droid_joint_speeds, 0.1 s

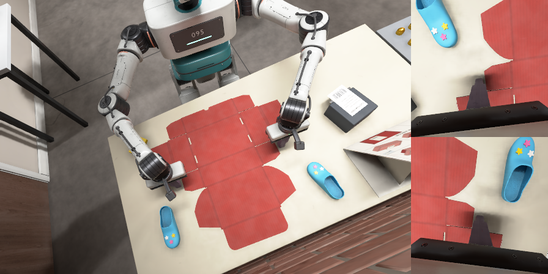R joints 87 28 -76 55 80 -99 23, 607 -256 832, 0 -1 -100, 6 -100 1, 0. L joints 100 24 -102 64 102 -87 42, 581 175 832, 0 1 -100, 6 -100 -1, 0. Torso joints 232. Base. Camera 846 -60 1673, -42 -4 -91, 27 95 -17

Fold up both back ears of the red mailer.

[0.02, -0.04, 0.01, -0.03, 0.00, -0.02, 0.00, 1.00, 0.02, -0.02, 0.01, 0.00, 0.00, -0.02, 0.02, 1.00, 0.001, 0.000, 0.000, 0.00]
